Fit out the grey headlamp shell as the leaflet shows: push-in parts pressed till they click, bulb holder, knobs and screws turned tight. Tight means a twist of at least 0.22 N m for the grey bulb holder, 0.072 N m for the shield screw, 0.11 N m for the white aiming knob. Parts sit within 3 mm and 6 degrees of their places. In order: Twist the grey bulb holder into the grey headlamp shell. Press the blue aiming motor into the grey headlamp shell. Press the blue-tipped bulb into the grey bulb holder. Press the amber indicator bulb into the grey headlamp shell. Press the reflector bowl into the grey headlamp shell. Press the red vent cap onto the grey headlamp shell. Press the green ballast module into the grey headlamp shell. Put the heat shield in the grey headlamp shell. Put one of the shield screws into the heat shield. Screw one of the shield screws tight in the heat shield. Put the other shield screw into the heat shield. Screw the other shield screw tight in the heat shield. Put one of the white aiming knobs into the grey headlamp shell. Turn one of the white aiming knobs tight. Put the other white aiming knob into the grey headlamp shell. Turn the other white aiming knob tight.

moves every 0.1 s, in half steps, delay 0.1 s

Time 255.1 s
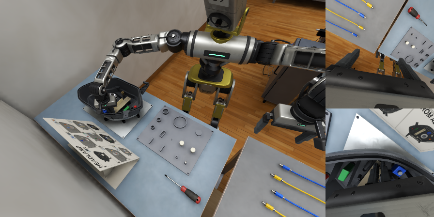C555 R413692374500600500400500503008e438626441 L587624300500600500405500533110e647586338

R496500501501618502500
R497500503501618502500
R497500503500618500500
R500500504500618500500
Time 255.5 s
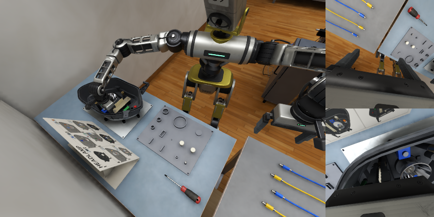C555 R412692375500600500440500580008e438627441 L587624300500600500405500533110e647586338

R500500504500618500500
R501500504500600500510
R502500499500518500505
R500500496502430499500
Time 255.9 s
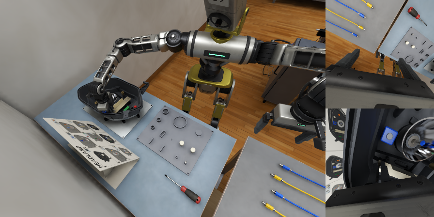C555 R412692376500600500510500600016e438627442 L587624300500600500405500533110e647586338

R500500496500390500500
R501500497500382500500
R502500499500382500500
R503500497499382498500
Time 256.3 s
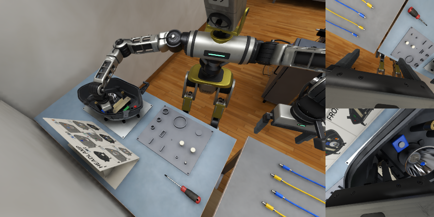C555 R412692375500600500435500576013e438627441 L587624300500600500405500533110e647586338

R503502497499382498500e499494498
R504502499500382500500
R504500500500382500500
R504500500500398500487
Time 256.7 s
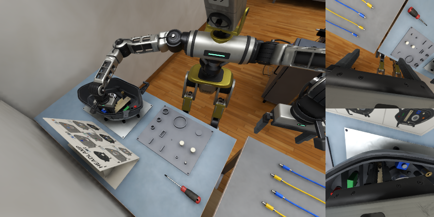C555 R413692374500600500400500496013e438626441 L587624300500600500405500533110e647586338

R500500500500482500500
R496500500500570500500
R496500500500610500500
R496500501500618500500
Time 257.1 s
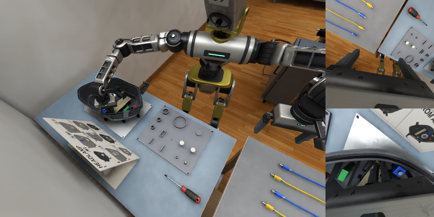C555 R413692374500600500400500502008e438627441 L587624300500600500405500533110e647586338

R496500501501618502500
R497500503501618502500
R497500503501618502500
R499500503500618500500
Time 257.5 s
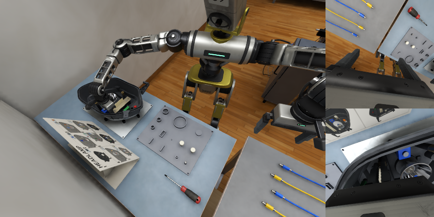C555 R412692375500600500439500580008e438627441 L587624300500600500405500533110e647586338

R500500504500618500500
R501500502500602500510
R500500500502520499505
R501500497502430499500
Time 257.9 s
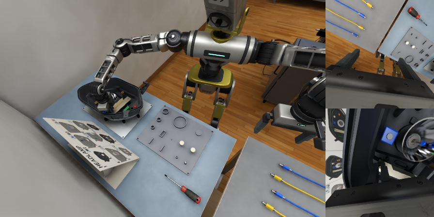C555 R412692375500600500510500600016e438627442 L587624300500600500405500533110e647586338

R500500496500390500500e499492498
R502500495500382500500
R503500497500382500500
R504500499499382498500
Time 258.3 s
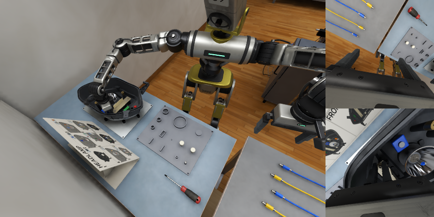C555 R413692374500600500435499576013e438626441 L587624300500600500405500533110e647586338

R502500499499382498500
R502500499500382500500
R504500500500382500500
R504500500500398500487
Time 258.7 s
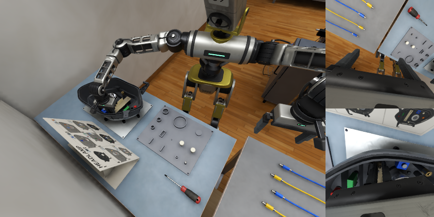C555 R413692374500600500400500496013e438626441 L587624300500600500405500533110e647586338

R500500500500482500500
R496500500500570500500
R496500500500610500500
R496500500500618500500
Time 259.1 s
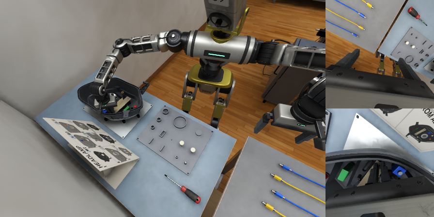C555 R413692374500600500400500502008e438627441 L587624300500600500405500533110e647586338

R496500501500618500500
R496500501501618502500
R497500503501618502500
R497500503501618502500
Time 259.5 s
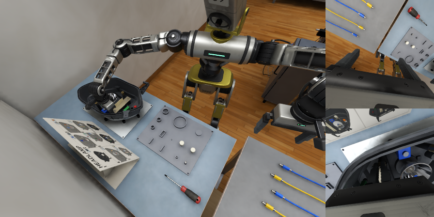C555 R412692375500600500440500580008e438627441 L587624300500600500405500533110e647586338

R499500503500618500500
R499500503500602500510
R500500500500518500505
R501500497500430500500e499494496
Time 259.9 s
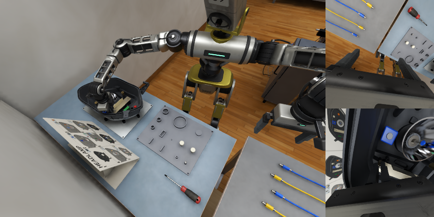C555 R412692375500600500510500600018e438627442 L587624300500600500405500533110e647586338

R503500497500390500500
R501500497500382500500
R501500497500382500500
R503500497500382500500
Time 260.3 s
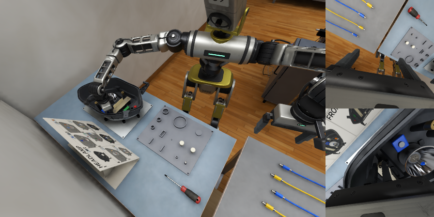C555 R412692375500600500435500576013e438626441 L587624300500600500405500533110e647586338

R504500499500382500500
R504500499499382498500
R504500500499382498500
R504500500500398500487
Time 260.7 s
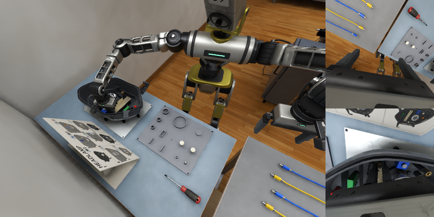C555 R413692374500600500400500496013e438627441 L587624300500600500405500533110e647586338

R500500500500482500500
R496500500500570500500
R496500500500610500500
R496500500501618502500
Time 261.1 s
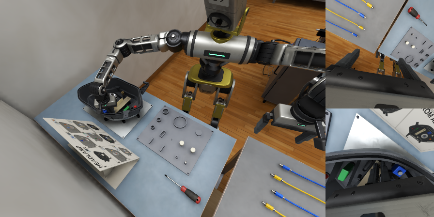C555 R413692374500600500400500502008e438627441 L587624300500600500405500533110e647586338

R496500501501618502500
R496500501500618500500e499496498
R497500503500618500500
R497500503501618502500
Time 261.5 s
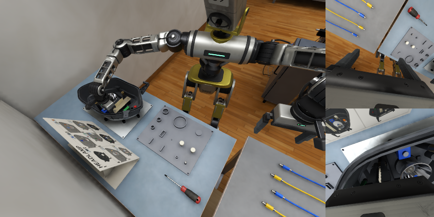C555 R412692375500600500440500580008e438626441 L587623300500600500405500533110e647586338

R499500503501618502500
R499500503500610500500
R501500502500568500500
R500500500500524500500
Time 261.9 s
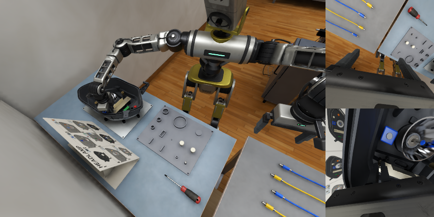C555 R412692376501600500517500598008e438627442 L587624300500600500405500533110e647586338

hold
hold
R500500496500450500510
R500500496500400500505
